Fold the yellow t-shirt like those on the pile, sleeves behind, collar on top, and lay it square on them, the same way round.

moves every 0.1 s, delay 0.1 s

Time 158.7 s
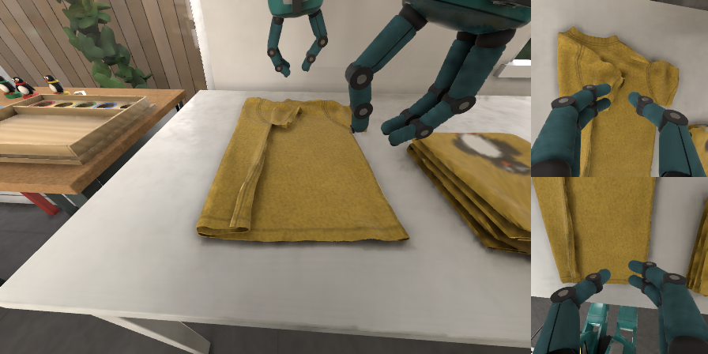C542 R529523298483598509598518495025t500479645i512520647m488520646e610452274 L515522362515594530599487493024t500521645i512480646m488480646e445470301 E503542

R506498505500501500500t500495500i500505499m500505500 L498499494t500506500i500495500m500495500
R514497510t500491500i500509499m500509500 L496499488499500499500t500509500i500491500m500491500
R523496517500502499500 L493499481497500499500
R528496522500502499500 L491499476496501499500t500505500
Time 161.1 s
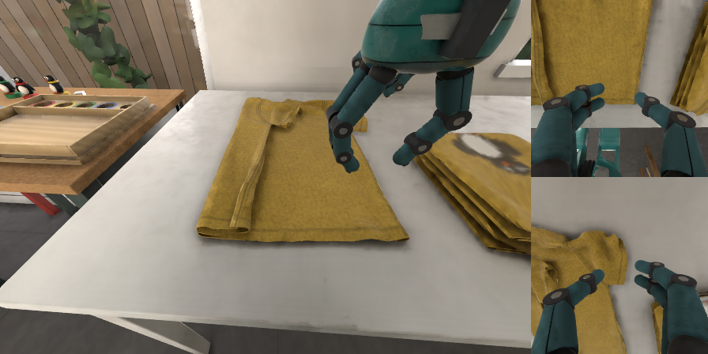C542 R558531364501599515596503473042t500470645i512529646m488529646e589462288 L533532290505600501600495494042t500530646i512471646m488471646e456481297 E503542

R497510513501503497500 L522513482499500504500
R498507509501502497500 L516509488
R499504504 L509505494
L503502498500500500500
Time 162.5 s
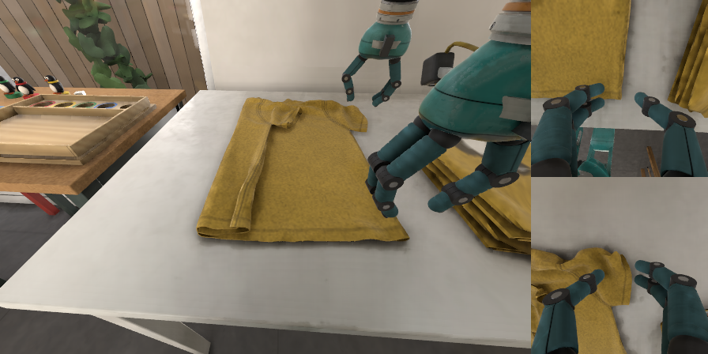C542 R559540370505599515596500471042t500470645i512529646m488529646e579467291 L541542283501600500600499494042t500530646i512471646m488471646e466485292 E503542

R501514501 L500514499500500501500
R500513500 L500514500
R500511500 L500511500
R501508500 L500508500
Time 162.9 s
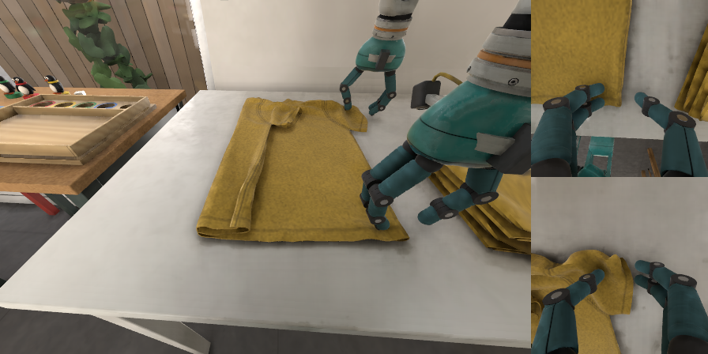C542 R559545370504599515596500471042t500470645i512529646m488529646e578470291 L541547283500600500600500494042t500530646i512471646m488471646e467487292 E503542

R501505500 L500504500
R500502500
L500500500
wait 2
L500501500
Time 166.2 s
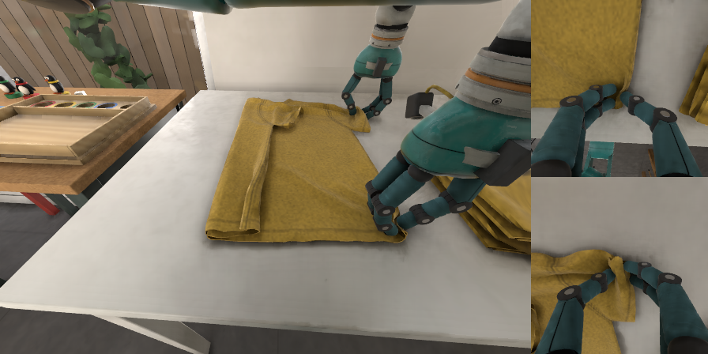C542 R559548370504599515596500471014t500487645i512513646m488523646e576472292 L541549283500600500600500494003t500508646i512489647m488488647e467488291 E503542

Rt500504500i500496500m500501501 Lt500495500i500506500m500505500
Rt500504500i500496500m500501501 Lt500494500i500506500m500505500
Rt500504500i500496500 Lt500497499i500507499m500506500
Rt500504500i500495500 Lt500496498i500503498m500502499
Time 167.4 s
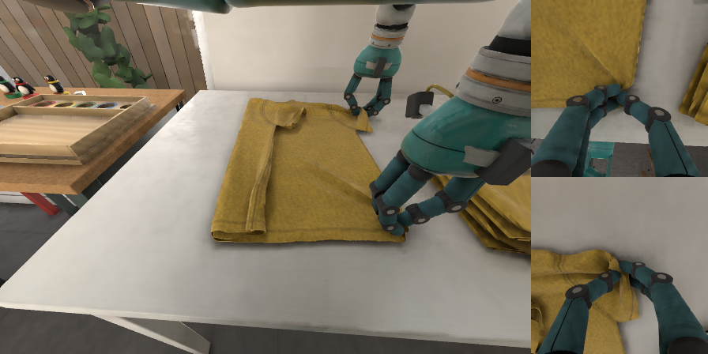C542 R559548370504599515596500471000t500495645i512508648m488513643e576472292 L541549283500600500600500494000t500504646i512493647m488493646e466488291 E503542

Rt500524485
R501503500i500476488
hold
hold
Li500522489
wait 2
R500498500 L500499500500500499500
R500493500501499499500 L499497500500499498500
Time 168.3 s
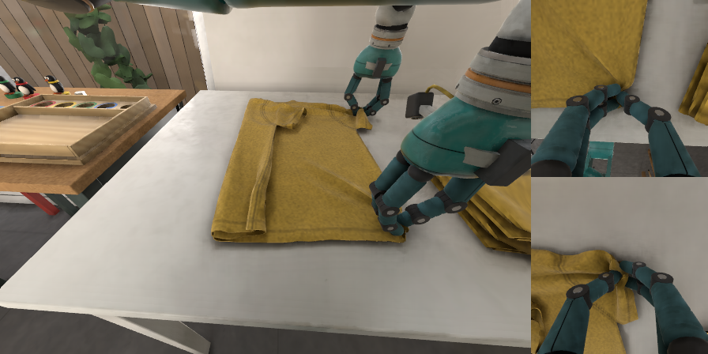C542 R559548370504599515596500471000t500496645i512508648m488512643e576472292 L541549283500600500600500494000t500504646i512494647m488493646e466488291 E503542

R498486500501497499500 L498493501499499497500
R495480500501496499500 L497490501499500496500
R493479500502496499500 L496489500500500495500
R492480500502496499500 L495490500500500495500
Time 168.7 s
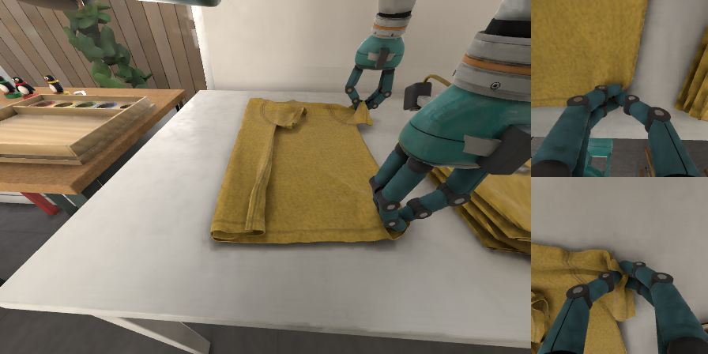C542 R558541370505598517597499475000t500496645i512508648m488511643e580467291 L540545283505600500600495495000t500504646i512495647m488493646e462487293 E503542

R490482500501497499500 L495491500499500496500
R487483501501497500500 L494491500499500496500
R485485500501496500500 L493492500500500496500
R486486500501496499500 L492493500500500496500
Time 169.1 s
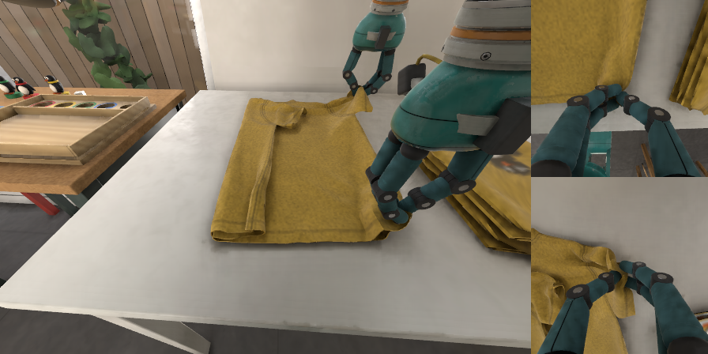C542 R553533370505598519598499480000t500496645i512508648m488511643e580463291 L538541283512599499599488495000t500504646i512495647m488493646e456487295 E503542

R491491500 L495496500
R497498500
hold
hold
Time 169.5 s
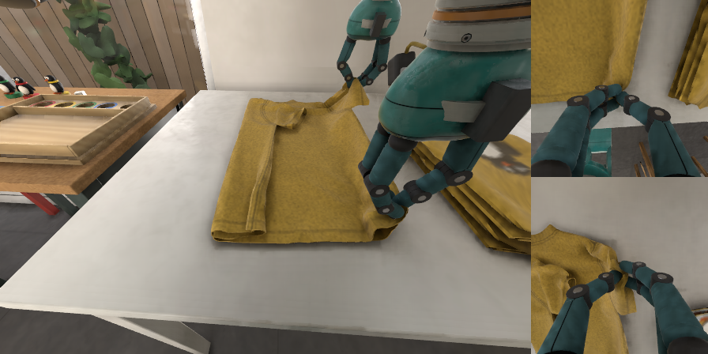C542 R550530370506598520598498483000t500496645i512508648m488511643e579462292 L536540283515599499599485495000t500504646i512495647m488493646e454487295 E503542

hold
hold
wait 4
R497497500501499501500 L499498499500500498500
R493493500 L497495499500500495500
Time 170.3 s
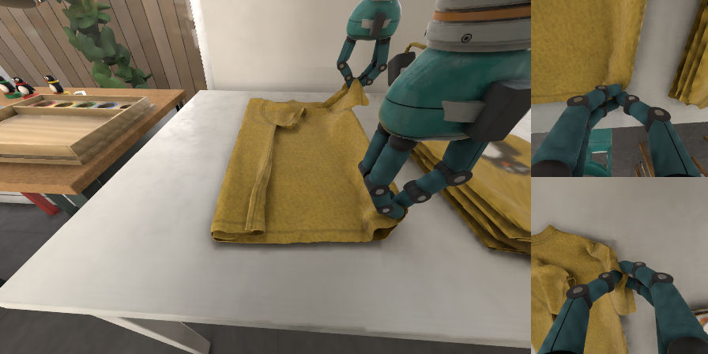C542 R550530370505598520599498483000t500496645i512508648m488511643e579461292 L536540283515599499599485495000t500504646i512495647m488493646e453487295 E503542

R488488500501499501500 L494493500500500492500
R484486500501498502500 L491492501499501489500
R481489501501497502500 L489493500499501488500
R479494501501497502500 L488496500499500487500
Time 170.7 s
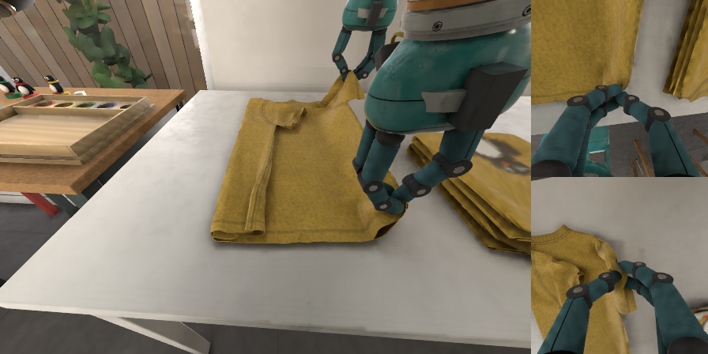C542 R544525370502597522599501485000t500496645i512508648m488511643e578459292 L534536283528596498596472495000t500504646i512495647m488493646e442490296 E503542

R477497500502496502500 L487499500499500487500
R478498500503494501500 L485501500499500487500
R478500501503494500500 L485501501500501487500
R477501501503494500500 L485501501500501488500
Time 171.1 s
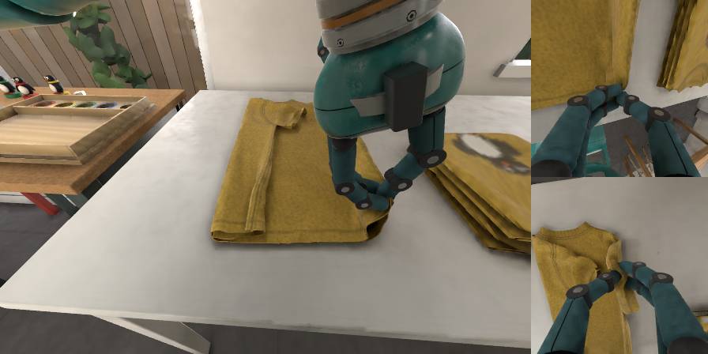C542 R534524371499597526600503493000t500496645i512508648m488511643e574459293 L528535283546589498589454495000t500503646i512495647m488493646e426496292 E503542

R477502501503494500500 L486502500499500489500
R478504500503494500500 L487503500499500490500
R480508500502495499500 L489505500499500491500t500477485i500512493
R482512500502495499500 L490507501499500493500
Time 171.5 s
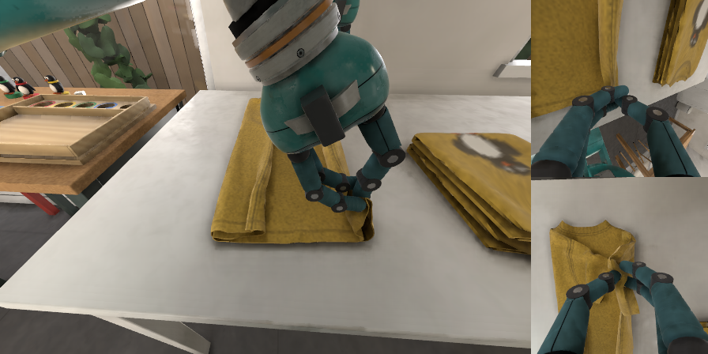C542 R525525371497595530600503502000t500496645i512508648m488511643e570460294 L523536284559580497580440495000t500500645i512504643m488493646e412501286 E503542

R482515500502495499500 L491508501499500493500
R484517501503496499500 L492509500500500493500
R486518501503496500500 L493509500500500495500
R487519500502495500500 L494509500500500496500
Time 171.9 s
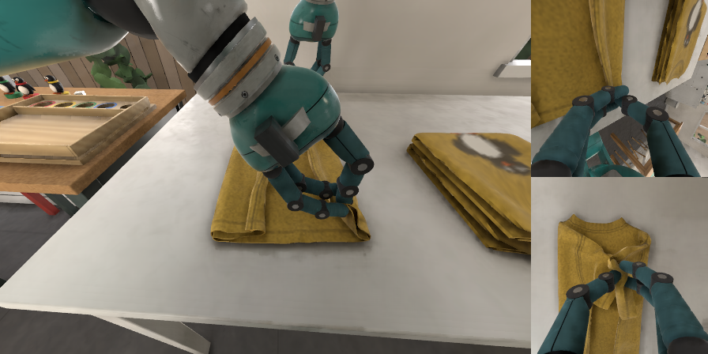C542 R518530371497595532600501507000t500496645i512508648m488511643e566463295 L520539284567574496574433496000t500500645i512504643m488493646e406504282 E503542

R489519500501496500500 L495508501500500497500
R490520499501496500500 L496508500500500498500
R493516500501497499500 L497507500
R496512500501498499500 L498505500500500499500
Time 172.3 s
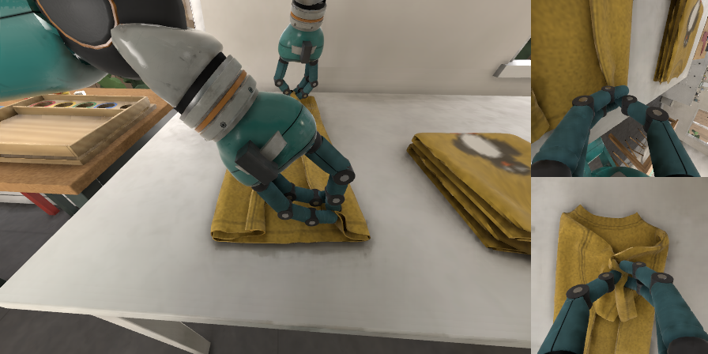C542 R513540371494594534599501515000t500496645i512508648m488511643e561469294 L517543284570571496571430496000t500500645i512504643m488493646e402506278 E503542

R499506500501499500500
L500501500
R500500500
hold
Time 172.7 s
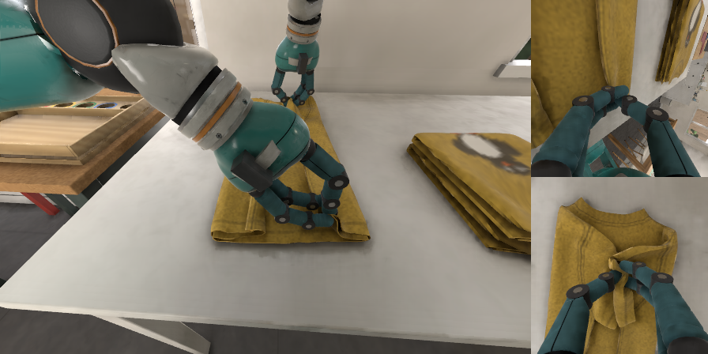C542 R512542371494594535599500516000t500496645i512508648m488511643e561470294 L517544284571570496570429496000t500500645i512504643m488493646e401506277 E503542

hold
R498500500 L499500500500500501500
R496500500 L497500500500500502500
R494500500500500501500 L494500500500500503500
R492500500501500502500 L492501500500500504500
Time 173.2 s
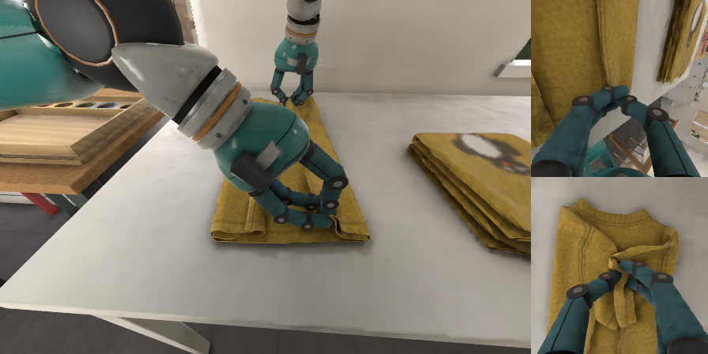C542 R511542371494594535599500516000t500496645i512508648m488511643e560470294 L516544284569572496572430496000t500500645i512504643m488493646e401506277 E503542

R491500500 L492501501500501504500
R492500500 L492501501500501504500
R494499500501500501500 L493501501500500503500
R496499500 L495500500500500503500
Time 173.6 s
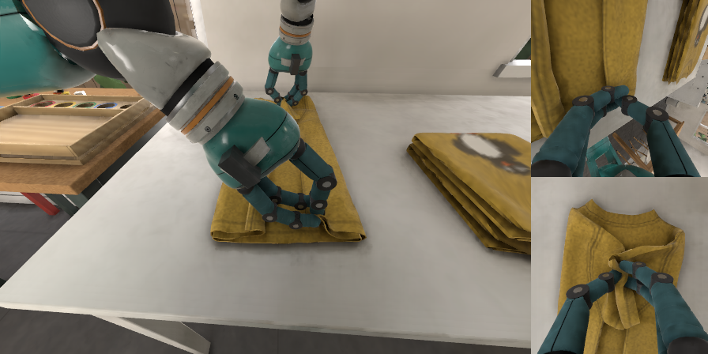C542 R507542371492593536599502516000t500496645i512508648m488511643e558470294 L512544284565576496576435496000t500500645i512504643m488493646e400503278 E503542

R498500500
L500500500
hold
hold
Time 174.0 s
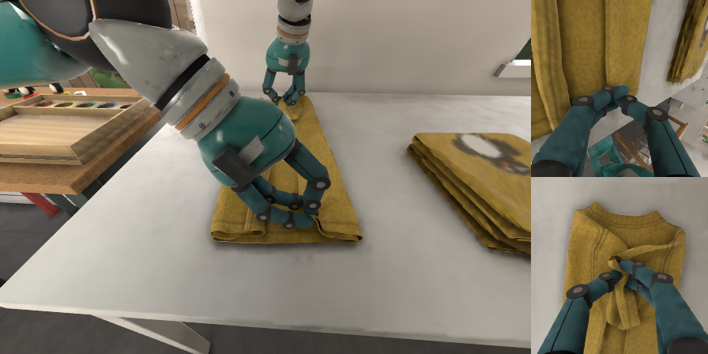C542 R506542371492593536599503516000t500496645i512508648m488511643e558470294 L512544284564577496577436496000t500500645i512504643m488493646e400503279 E503542

Rm500492497 L500499500t500478486m500519491
Rt500515491i500484492m500496499 L500498500t500487491i500503498m500512494
Rt500498498i500500497m500503502 L500498500t500505498i500489502m500499498
Rt500485500i500510499m500508503 L500498500t500515500i500481503m500490500
Rt500483501i500512499m500509503 Lt500518501i500481503m500489501
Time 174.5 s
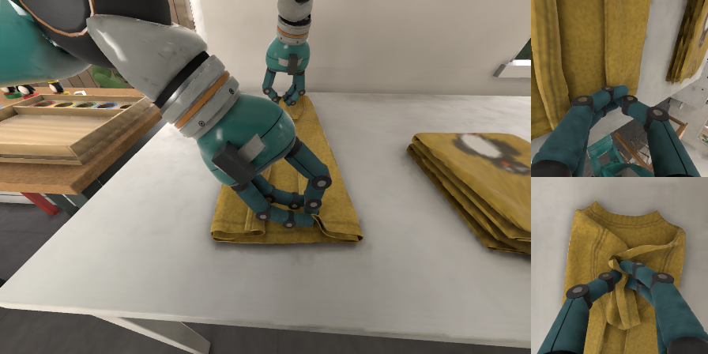C542 R506542371492593536599503516000t500494644i512509647m488513644e558470294 L512544284564577496577436495000t500501643i512503642m488492645e400503279 E503542

Rt500482501i500513500 L500498500t500522503i500482505m500489501
Rt500493501i500506500m500503501 Lt500514503i500485505m500495501
Rt500499500 L500498500t500504501i500493502m500499500
hold
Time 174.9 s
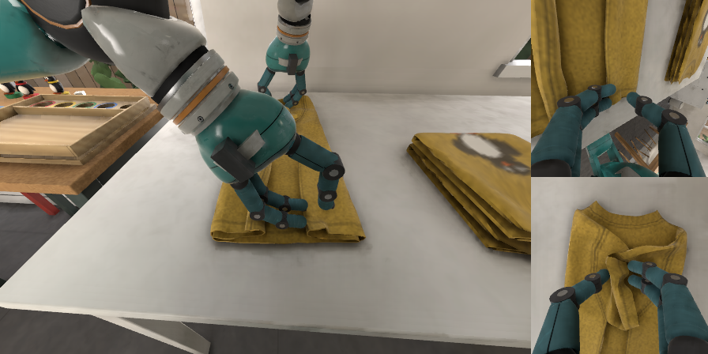C542 R506542371492593536599503516027t500477645i512521646m488520647e558470294 L512543284564577496577436495021t500521645i512485646m488481646e400502279 E503542

R499500500 L500498500t500498500m500501500
R496500499500500501500 L498499500500500501500
R491500499501500502500 L495499500500499503500
R485500498502500502500 L491499500501499507500
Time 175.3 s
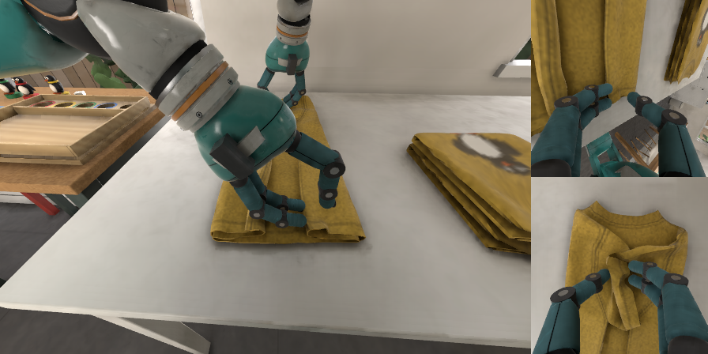C542 R505542371491593536599504516025t500479645i512521646m488520647e558471294 L511542284563578496578437496020t500519645i512482647m488482646e400502280 E503542

R481499498502500503500 L488497501501500509500
R481497497502500504500 L486494502500500510500
R483495497502500504500 L484492502500500511500
R485492496502501504500 L485488502501500511500
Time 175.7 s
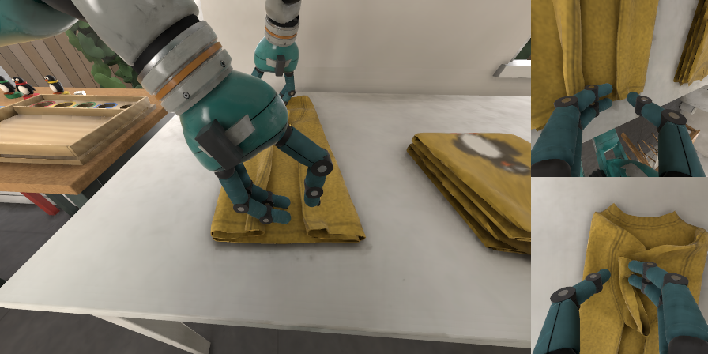C542 R497541370486591539598508516025t500479645i512521646m488520647e556471294 L505541285552585497585448495020t500519645i512482647m488482646e400496283 E503542

R488490497501501504500 L486486502501500510500
R493489498500502503500 L486486504500499509500
R497489499500502503500 L486487505500499507500
R499489499499503502500 L485488506501498505500
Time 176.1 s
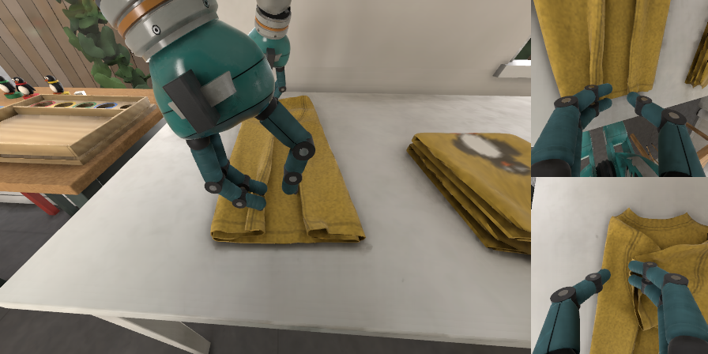C542 R493537369483590541598513514025t500479645i512521646m488520647e556469295 L499535286539592498592461496020t500519645i512482647m488482646e401489287 E503542

R501489499498504501500 L485489506501498504500
R501489499498505501500 L484489507501497503500
R503490500498505501500 L484489508501497503500
R504490499497505501500 L485490508500497503500
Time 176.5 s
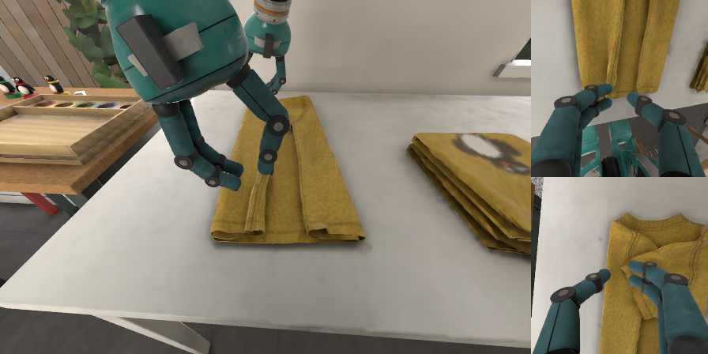C542 R493532369483590540599515507025t500479645i512521646m488520647e557466295 L492531289534594501594466498020t500519645i512482647m488482646e397483287 E503542

R505490498497505501500 L485490508500498503500
R507490498498504501500 L485491509501497503500
R508490498498504501500 L485491510501497503500
R509490497497505501500 L485491511501497503500
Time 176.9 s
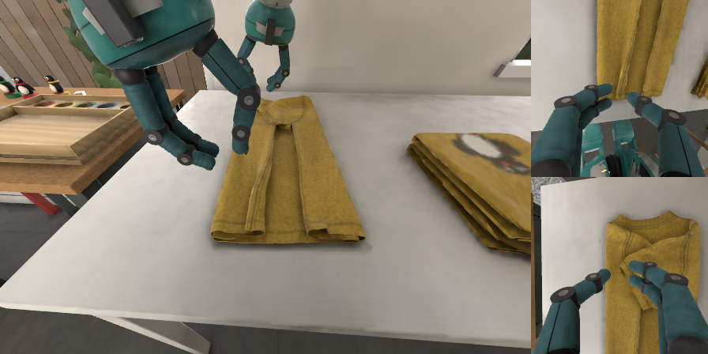C542 R496528368485591538599517500025t500479645i512521646m488520647e559463295 L485527293530595504595470502020t500519645i512482647m488482646e393479286 E503542

R510490497497505501500 L485491511501498503500
R512490497498504500500 L485492511501498503500
R513491496498504500500 L485492512501497503500
R514491495498505501500 L486493512501497503500
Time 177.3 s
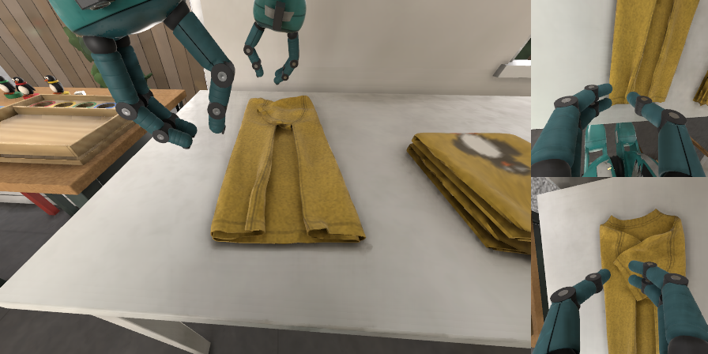C542 R501523366486593535598517493025t500479645i512521646m488520647e564460295 L478523298526596506596474505020t500519645i512482647m488482646e389474284 E503542

R515491494497505501500 L486494513501498503500
R517490495497504501500 L487494513501498502500
R518491495498504501500 L487495513501497502500
R518492494498504501500 L487496513501498503500
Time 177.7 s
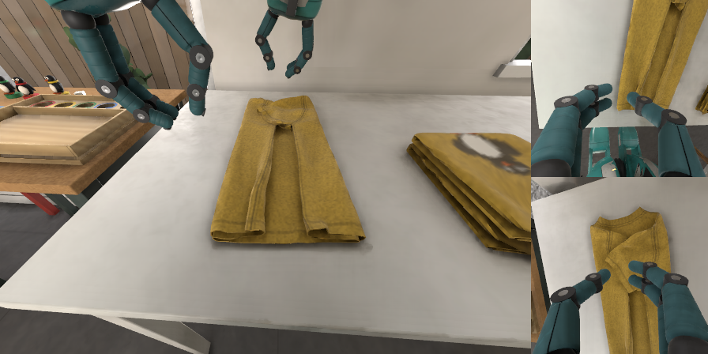C542 R508519364487594533597519485025t500479645i512521646m488520647e571458294 L472520304522597508597477508020t500519645i512482647m488482646e386471282 E503542

R517493494498503501500 L489496513500498502500
R515495496499502500500 L491497510500498502500
R511497497499502500500 L494498507
R505498498 L497499503
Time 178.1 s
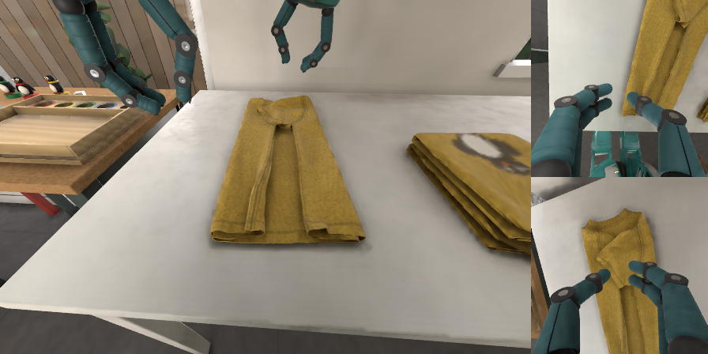C542 R514517362488594532596519481025t500479645i512521646m488520647e577456292 L468519309518598509597481511020t500519645i512482647m488482646e385469282 E503542

L499500501
R500500500
hold
Rt500496500i500504500m500504500 Lt500504500i500496500m500496500
R501501501499503501500t500491500i500509500m500509500 L503501499t500513500i500487500m500487500
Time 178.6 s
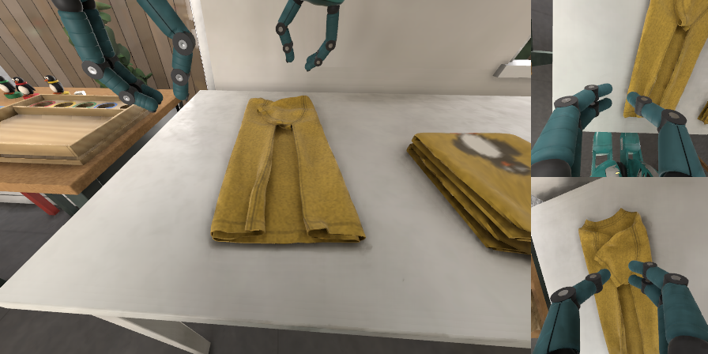C542 R515516361488594531596519480025t500479645i512521646m488520647e577456292 L467519309518598509597481511020t500519645i512482647m488482646e385469282 E503542

R502501501498507502500 L507502499499501501500t500520500i500479500m500479500
R503502501496510503500 L512504499497502502500t500525500i500474500m500474500
R503502501495513503500 L516506499497503503500t500527500i500472500m500472500
R504503502495515504500 L518507499497503503500t500528500i500472500m500473500
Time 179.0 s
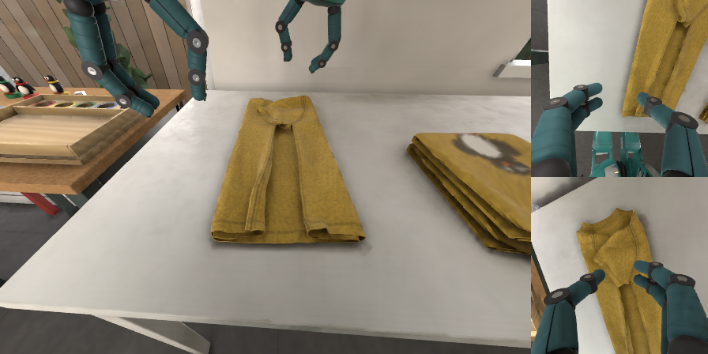C542 R516517362488595529592521468042t500470645i512529646m488529647e576457293 L471520309517598506598483510064t500541646i512460647m488460647e391471286 E503542

R504502502495515504500 L518507499496503502500i500480499m500480499
R504502501495515504500 L518508499496503502500m500489499
R504503501495514504500 L519509499497503502500
R505503501495514504500 L520509499497503502500
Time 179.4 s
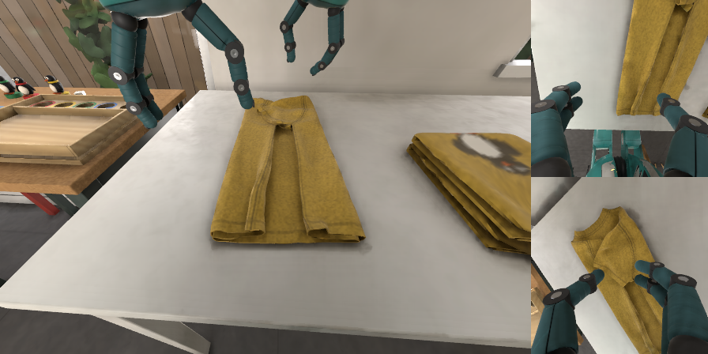C542 R518518362488596524581523447043t500470645i512529646m488529647e575458293 L479523308513599500599487506110t500564646i512437647m488437647e400474291 E503542

R504503501495514504500 L521509498496503503500
R504503501496515503500 L522510498496503503500
R505503501496515502500 L524511498496503504500
R505502501496513502500 L525510498496503504500
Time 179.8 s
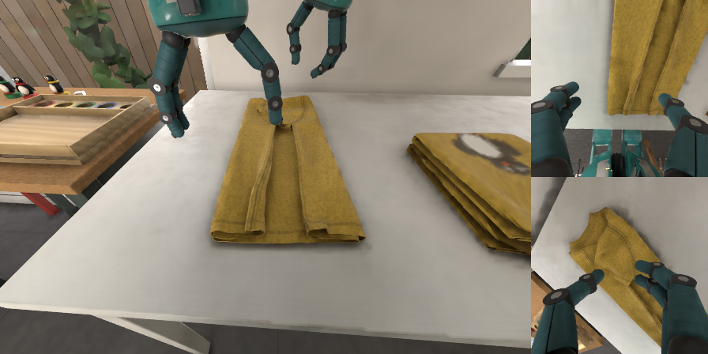C542 R520519363488597520566523429043t500470645i512529646m488529647e574459293 L488528307508599494600492502112t500565646i512436647m488436646e412477296 E503542

R504502501496512503500 L526510498496502503500
R504503501497513503500 L525512498497502503500
R504503501497514502500 L524513498497503504500
R505502501496514502500 L521514499496504504500
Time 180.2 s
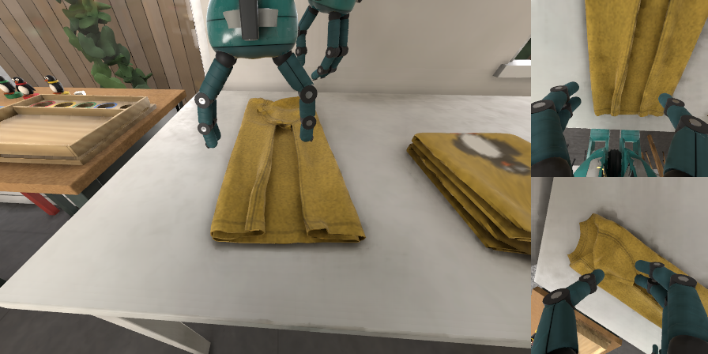C542 R522520363487598517550521416043t500470645i512529646m488529647e574460293 L499533306502599488600497498112t500565646i512436647m488436646e426479299 E503542

R504503501495514503500 L518516499496503504500
R503504501495515503500 L513518500498502502500
R502504501495514502500 L508519500
R502503501496512501500 L504517500
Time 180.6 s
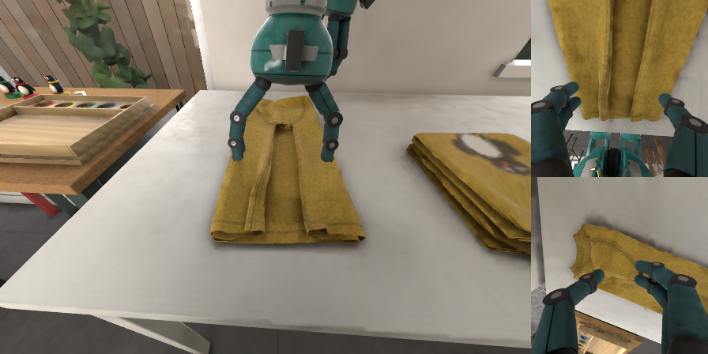C542 R523522363487598513530516406043t500470645i512529646m488529647e572461294 L506540305497599483600502494112t500565646i512436647m488436646e434482299 E503542

R501502501498509501500 L502513500
L501507500
R501500500499501500500
L500500500
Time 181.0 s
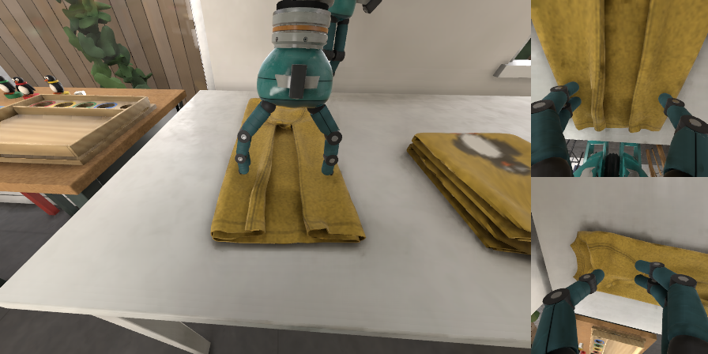C542 R524523364487598511520514403043t500470645i512529646m488529647e571461294 L507544305497599483600502494112t500565646i512436647m488436646e435484298 E503542

hold
hold
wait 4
L500501500
L500503500
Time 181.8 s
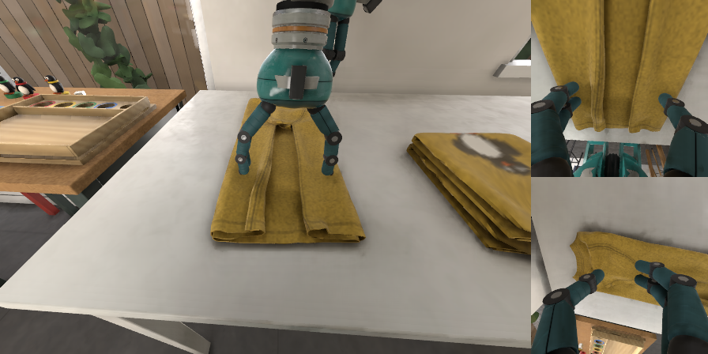C542 R524522364487599511520513403043t500470645i512529646m488529647e571461294 L507544305498599484600501494112t500565646i512436647m488436646e435484298 E503542

L500505500
L500505500
L500504500
L500504500
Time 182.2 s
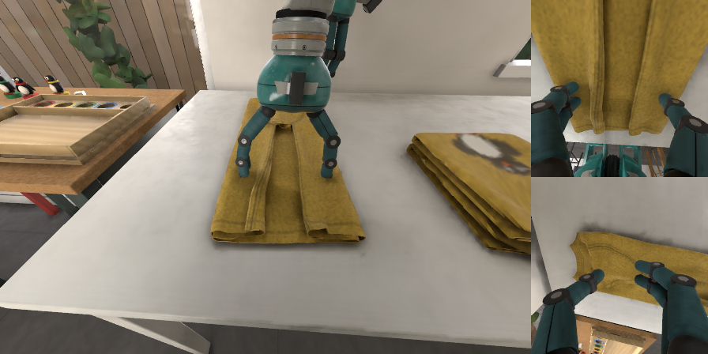C542 R524522364487599511520513403043t500470645i512529646m488529647e571461294 L506546305498599483600502494112t500565646i512436647m488436646e435485298 E503542

L500505500
L500505500
L500505500
L500505500
